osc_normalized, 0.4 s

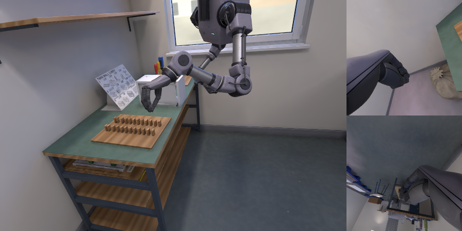R -83 -202 831, -42 90 11, -26 1 -97, 0, tips 15 41 124, 21 51 125, 5 50 125, -11 51 122, -29 53 109. L 553 430 1096, 29 31 -90, -96 11 -27, 0, tips 14 -42 124, 21 -51 126, 5 -50 125, -11 -51 122, -29 -52 110. Base. Camera 631 1117 1417, -21 -86 -47, -95 29 -11

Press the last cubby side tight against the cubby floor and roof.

[0.000, 0.000, 0.000, 0.000, 0.000, 0.000, 1.00, 0.000, 0.000, 0.000, 0.000, 0.000, 0.000, 0.000, 0.000, 0.000, 0.000, 0.000, 0.000, 0.000, 0.000, 0.000, 0.000, 0.000, 0.000, 0.000, 0.000, 0.000, 1.00, -0.001, 0.021, 0.005, 0.000, -0.013, 0.003, 0.000, 0.000, 0.000, 0.000, 0.000, 0.000, 0.000, 0.000, 0.000, 0.032, 0.067, -0.101]
